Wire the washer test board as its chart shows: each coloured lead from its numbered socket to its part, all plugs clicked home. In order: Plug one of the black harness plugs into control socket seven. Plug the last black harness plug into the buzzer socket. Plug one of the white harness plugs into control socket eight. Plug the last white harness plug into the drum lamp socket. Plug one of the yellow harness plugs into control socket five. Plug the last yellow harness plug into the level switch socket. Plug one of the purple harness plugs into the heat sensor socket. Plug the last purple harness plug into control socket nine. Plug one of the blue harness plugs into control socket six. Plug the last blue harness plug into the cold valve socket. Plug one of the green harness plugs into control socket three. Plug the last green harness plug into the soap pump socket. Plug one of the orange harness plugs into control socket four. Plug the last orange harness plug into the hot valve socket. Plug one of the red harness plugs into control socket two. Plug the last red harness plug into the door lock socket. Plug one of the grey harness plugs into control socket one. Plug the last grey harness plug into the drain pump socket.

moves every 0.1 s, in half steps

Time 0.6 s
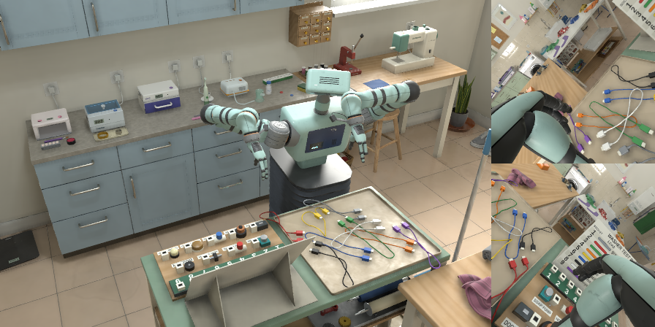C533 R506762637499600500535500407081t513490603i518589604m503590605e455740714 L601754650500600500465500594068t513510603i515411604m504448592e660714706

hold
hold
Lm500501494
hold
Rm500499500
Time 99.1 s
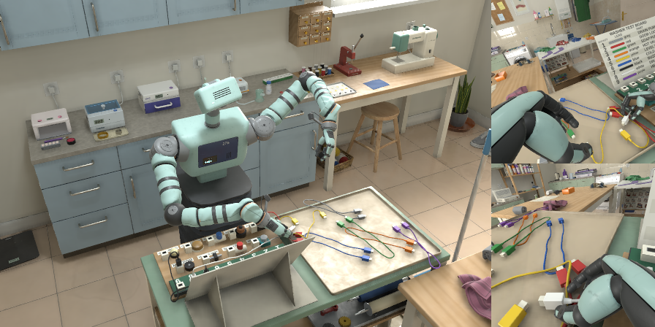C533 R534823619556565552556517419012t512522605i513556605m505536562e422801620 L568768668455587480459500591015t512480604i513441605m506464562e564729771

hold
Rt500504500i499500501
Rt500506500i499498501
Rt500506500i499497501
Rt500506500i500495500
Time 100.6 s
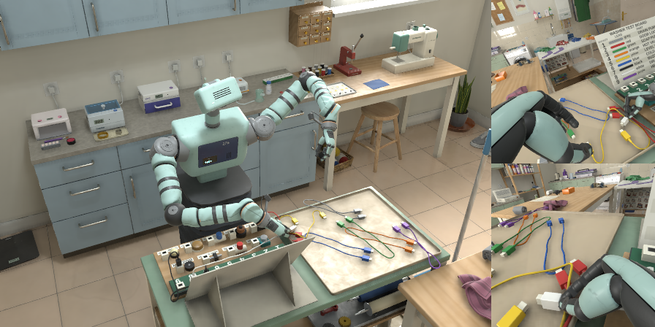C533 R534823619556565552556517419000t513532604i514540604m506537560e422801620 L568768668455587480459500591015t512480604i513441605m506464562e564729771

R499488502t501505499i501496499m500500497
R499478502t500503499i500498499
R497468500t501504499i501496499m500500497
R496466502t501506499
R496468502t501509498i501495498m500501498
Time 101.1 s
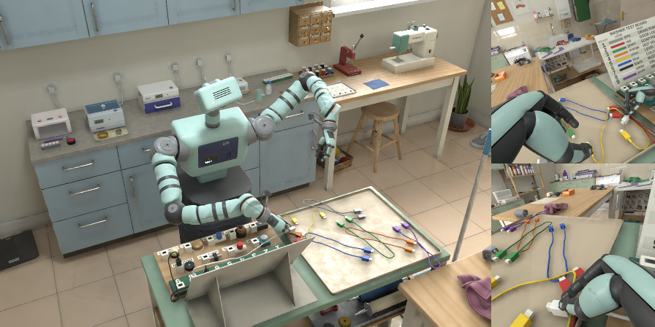C533 R534817619556565552556517419000t512532604i515541605m506537556e422798619 L568768668455587480459500591015t512480604i513441605m506464562e564729771

R497480500t501510497i501493497
Rt501511496i501491496m500501498
Rt502511496i502490496
Rt502512496i502488495
R498508503t502511496i501489495m500500499
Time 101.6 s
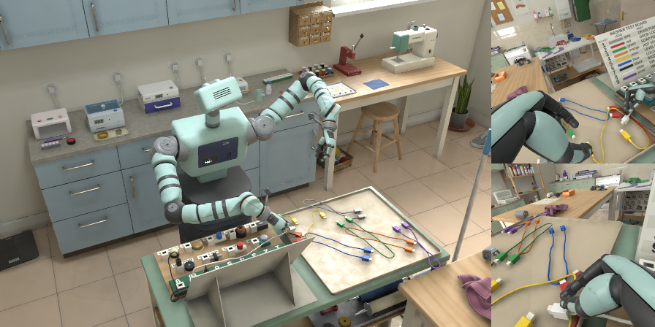C533 R534816619556565552556517419000t512535604i517541605m506538553e422797619 L568768668455587480459500591015t512480604i513441605m506464562e564729771

R498522503t501502499i498498499m500500499
R499526502m500500501
R499524502m500499502
R496518502m500499503
R496512502t502505498i501495498m500499503
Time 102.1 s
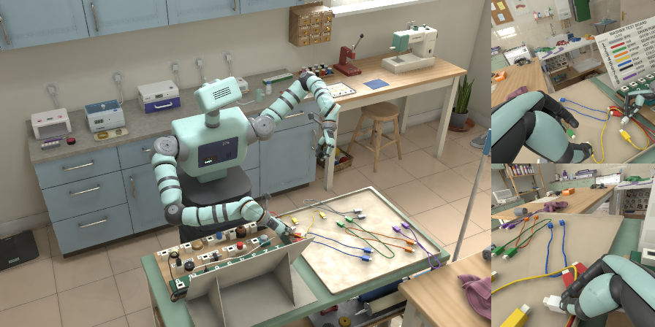C533 R534822619556565552556517419000t512533604i515541605m506537555e422800620 L568768669455587480459500591015t512480604i513441605m506464562e564729771

Rt501503499i500499500
R499508502502500501500t501495500i498508501m500500504
R499508502t501488500i499517501m500500505
Rt501488501i498520501m500500505
Rt500492500i497523499
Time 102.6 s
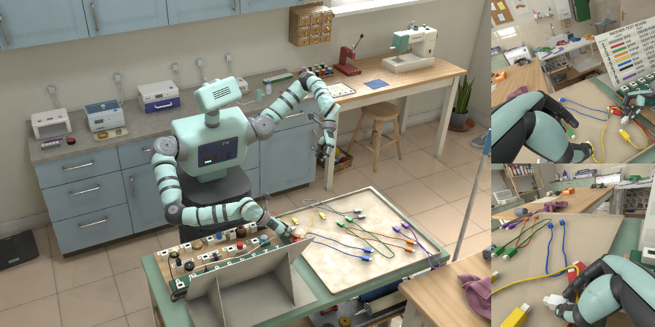C533 R534822620556564552556517419007t513522605i516546603m506536562e422801620 L568768669455587480459500591015t512480604i513441605m506464562e564729771

Rt500496500i497523500
Ri497519500
Ri497507500
R491490498i497504501
R482482494i498501502
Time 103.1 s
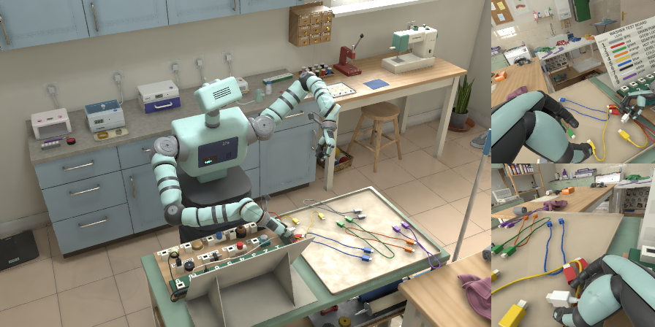C533 R533822619556565552556517419019t513519604i511566604m506536562e422801620 L568768669455587480459500591015t512480604i513441605m506464562e564729771

R474474488i499499501
R468466483i500497501
R470468487i501495500
R478476493i501494500
R488486496
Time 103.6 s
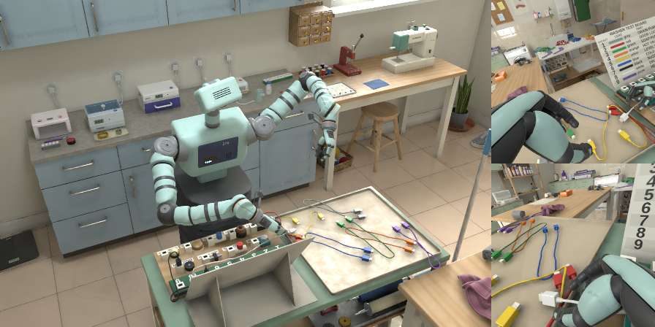C533 R527816615556564552556517419017t513519604i512561605m506536562e416797617 L568768668455587480459500591015t512480604i513441605m506464562e564729771

hold
hold
hold
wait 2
R508510499512502507500t500502500i500498500
R521522499526504515500t500503499i501496499m500500499
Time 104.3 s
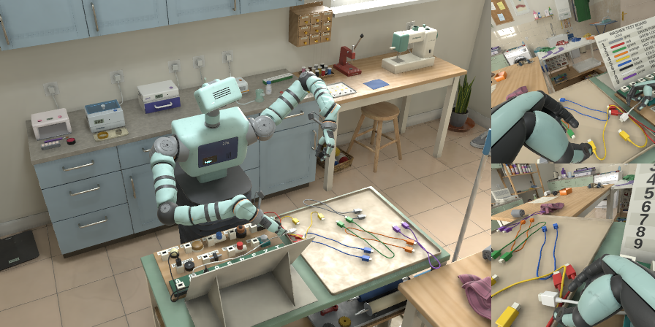C533 R527816615555564553556519419016t513519604i512559605m506536562e417797617 L568768668455587480459500591015t512480604i513441605m506464562e564729771

R526524500529506518500t500501500i500498500m499500500
R523522500526506518500t500502500i500498500
R519518508517504511500t501506499i501494499m500500499
R513514515t500501500i500499500m501500500
R506508515t500499501i500502501m500500501
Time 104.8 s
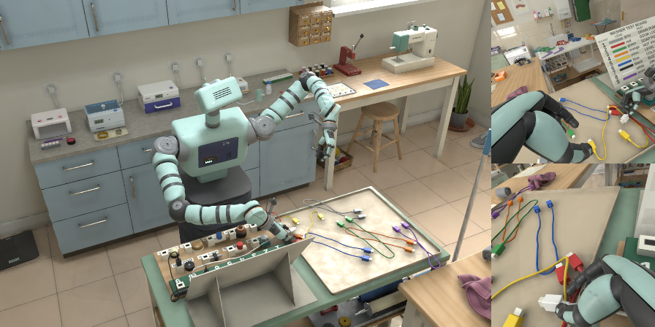C533 R534823617549558565548543424008t513524604i513554604m505536562e427795619 L568768668455587480459500591015t512480604i513441605m506464562e564729771

R504504511i499504501m500500501
R502502507
Ri499504501
Rt500507500i500497501
Ri500496500
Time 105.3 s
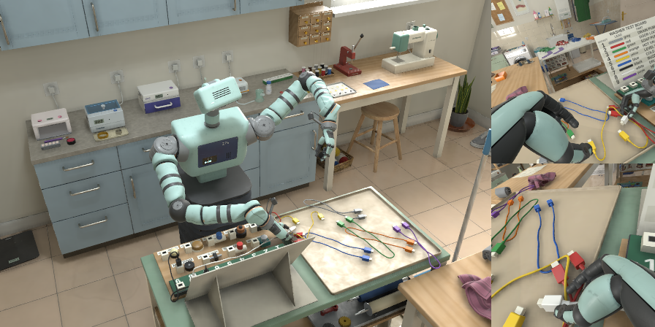C533 R535824618550559564548543423009t513523605i513554605m505536562e427796620 L568768668455587480459500591015t512480604i513441605m506464562e564729771

Rt500507500i500495500
Rt500506500i500494500
R501500506t500506499
Rt500506500i501494500
Rt500501499i501493499
